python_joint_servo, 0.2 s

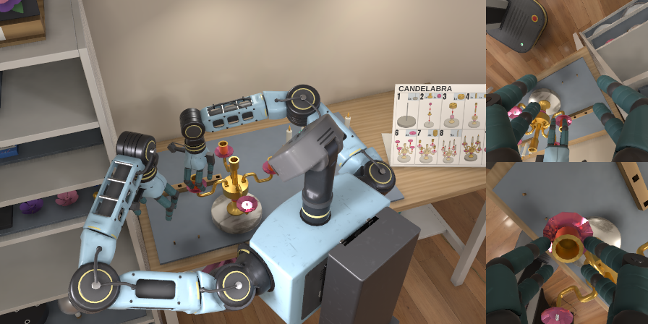R joints 113 7 -111 72 117 -82 120, 505 2 218, -1 -2 -100, 49 -87 1, 35, tips 19 -25 131, 19 26 131, -19 25 131, -19 -25 131. L joints 125 62 -90 115 -61 104 93, 383 221 359, 6 -9 -99, 81 58 0, 65, tips 18 40 131, 19 -41 131, -19 -40 131, -19 40 131. Torso joints 647. Base. Camera -411 583 1285, 57 -46 -68, -65 -76 -3
right.servo_j([1.974, 0.116, -1.938, 1.261, 2.049, -1.434, 2.095])
right.gripper.move(0.035)
right.move_thumb(0.019, -0.025, 0.131)
right.move_index(0.019, 0.026, 0.131)
right.move_middle(-0.019, 0.025, 0.131)
right.move_ring(-0.019, -0.025, 0.131)
left.servo_j([2.182, 1.082, -1.579, 2.004, -1.071, 1.811, 1.631])
left.gripper.move(0.065)
left.move_thumb(0.018, 0.040, 0.131)
left.move_index(0.019, -0.041, 0.131)
left.move_middle(-0.019, -0.040, 0.131)
left.move_ring(-0.019, 0.040, 0.131)
torso.move(0.647)
base.move(0.000, 0.000, 0.000)

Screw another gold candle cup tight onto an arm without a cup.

right.servo_j([1.932, 0.140, -1.887, 1.243, 1.993, -1.470, 1.507])
right.gripper.move(0.034)
right.move_index(0.019, 0.025, 0.131)
left.servo_j([2.181, 1.083, -1.579, 2.004, -1.072, 1.811, 1.631])
left.move_thumb(0.019, 0.041, 0.131)
